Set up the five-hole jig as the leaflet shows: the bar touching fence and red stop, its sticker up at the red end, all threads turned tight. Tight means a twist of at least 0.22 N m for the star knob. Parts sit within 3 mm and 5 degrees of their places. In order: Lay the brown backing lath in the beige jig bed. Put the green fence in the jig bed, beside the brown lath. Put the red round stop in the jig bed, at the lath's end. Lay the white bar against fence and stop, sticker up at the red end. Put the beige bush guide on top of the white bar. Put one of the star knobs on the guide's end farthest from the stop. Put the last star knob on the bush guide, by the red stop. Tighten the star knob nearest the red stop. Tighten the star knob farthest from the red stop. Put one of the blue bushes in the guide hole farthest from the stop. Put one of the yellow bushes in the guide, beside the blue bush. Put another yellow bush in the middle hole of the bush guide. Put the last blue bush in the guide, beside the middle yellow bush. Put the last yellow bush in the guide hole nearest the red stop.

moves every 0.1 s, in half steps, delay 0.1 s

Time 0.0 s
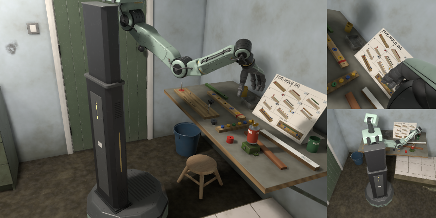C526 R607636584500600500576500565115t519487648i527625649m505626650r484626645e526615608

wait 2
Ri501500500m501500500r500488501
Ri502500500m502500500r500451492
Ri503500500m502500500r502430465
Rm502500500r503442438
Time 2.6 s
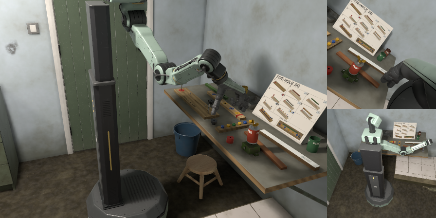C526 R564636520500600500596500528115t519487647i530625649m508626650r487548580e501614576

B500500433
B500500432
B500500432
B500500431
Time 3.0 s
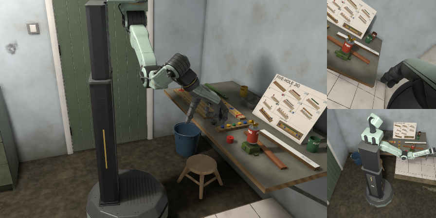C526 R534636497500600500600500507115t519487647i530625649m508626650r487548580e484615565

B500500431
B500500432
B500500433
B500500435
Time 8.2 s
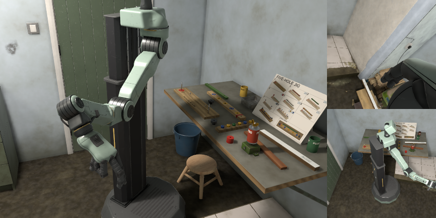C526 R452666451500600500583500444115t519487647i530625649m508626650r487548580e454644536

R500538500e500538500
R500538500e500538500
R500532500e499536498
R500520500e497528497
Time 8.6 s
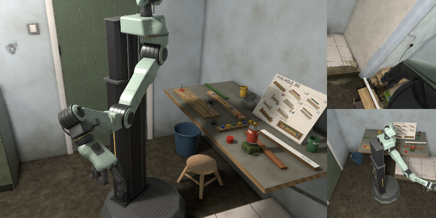C526 R452674451500600500583500444115t519487647i530625649m508626650r487548580e454653536

hold
hold
hold
hold
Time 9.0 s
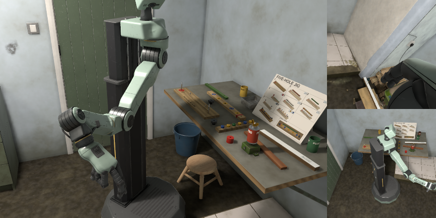C526 R452675451500600500583500444115t519487647i530625649m508626650r487548580e454654535

hold
R517502505t500502501i500495501m500498500
R534504511t500505501i500492501m500494500
R552506517499498498500t500508501i500490500m500491500
R567508523499496498500t500511501i500490500m500490500
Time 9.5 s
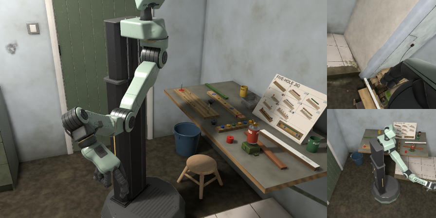C526 R457676452500600500583500444111t520490648i530618650m508622650r487548580e457659537

R582510529497492497500t500510501i500490500m500490500
R593512533499490496500i500490500m500490500
R596512536499490496500t500504499i500490500m500489500
R597510537498490494500t500503498i500490500m500489500
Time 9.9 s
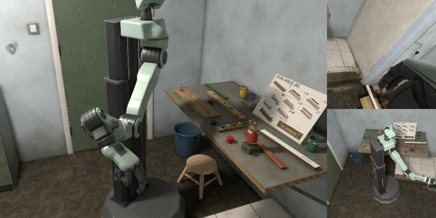C526 R476678459502600498586497449085t520502650i530605650m508608650r487548580e467669541

R597510540498488494500t500506499i500489500m500489500
R595510541499488493500t500508499i500489500m500489500
R595510541499488493500t500510500i500495500m500490500
R595508541499488493500t500510500i500497500m500495500
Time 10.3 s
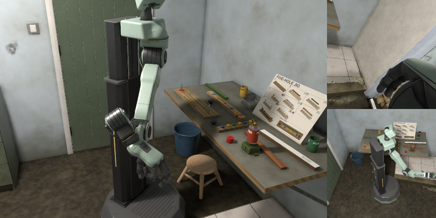C526 R494680466506600496589493456067t520508649i530593650m508596650r487548580e475675545

R595506544498486494500t500511500m500497500
R595506544498486494500t500502500i500497500m500498500
R593506545501486494500t500511499i500492499m500492499r500500497
R593506545501486494500t500501500i501500500m501500500r501500500
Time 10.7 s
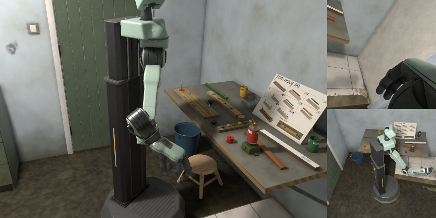C526 R519681477511599496593489466051t520519649i530588650m508589650r487548580e486682552

R593504545499486496500t500502500i500501500m500501500r500500501
R592504547499488496500t500499500i500504500m500504500
R593504548499486496500
R593504548500486497500
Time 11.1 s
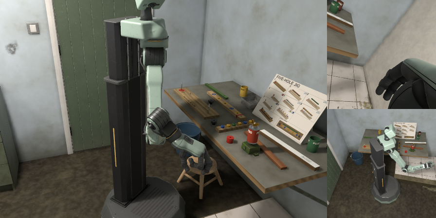C526 R537682486513599496596486475047t520522649i530588650m508589650r487548580e493685556

R593502548502486499500
R593504548502486499500
R593504548502486499500
R592502549500486500500
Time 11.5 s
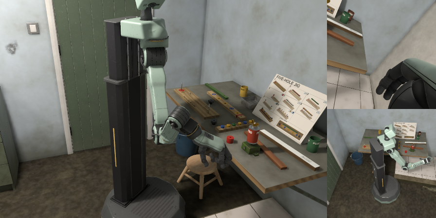C526 R560683498514599498598486486047t520523648i530589650m508590649r487548580e506687561

R593500551500486500500
R593500551501486502500
R592500549500486503500
R593502551500486503500
